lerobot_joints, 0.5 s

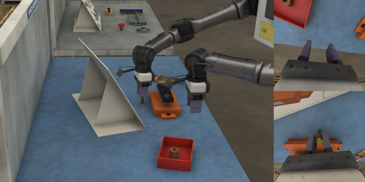R joints 68 13 -75 58 67 -86 45, 642 -85 52, 0 0 -100, -3 -100 0, 21. L joints 72 45 -77 93 78 -91 33, 562 268 140, 0 0 -100, -21 -98 0, 46. Torso joints 385. Base. Camera 1174 1531 787, -27 -88 -39, -96 29 2
{"right_j1.pos": 67.6, "right_j2.pos": 12.5, "right_j3.pos": -75.2, "right_j4.pos": 58.0, "right_j5.pos": 66.6, "right_j6.pos": -86.4, "right_j7.pos": 45.3, "right_grip.pos": 22, "left_j1.pos": 72.4, "left_j2.pos": 45.4, "left_j3.pos": -76.7, "left_j4.pos": 92.7, "left_j5.pos": 78.0, "left_j6.pos": -91.3, "left_j7.pos": 33.5, "left_grip.pos": 49, "t1.pos": 384.8, "forward.pos": 0.0, "left.pos": 0.0, "turn_left.pos": 0.0}

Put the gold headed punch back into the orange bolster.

{"right_j1.pos": 72.2, "right_j2.pos": 15.1, "right_j3.pos": -73.7, "right_j4.pos": 66.5, "right_j5.pos": 69.7, "right_j6.pos": -93.4, "right_j7.pos": 50.3, "right_grip.pos": 0, "left_j1.pos": 72.4, "left_j2.pos": 45.4, "left_j3.pos": -76.7, "left_j4.pos": 92.8, "left_j5.pos": 78.0, "left_j6.pos": -91.4, "left_j7.pos": 33.5, "left_grip.pos": 49, "t1.pos": 383.6, "forward.pos": 0.0, "left.pos": 0.0, "turn_left.pos": 0.0}
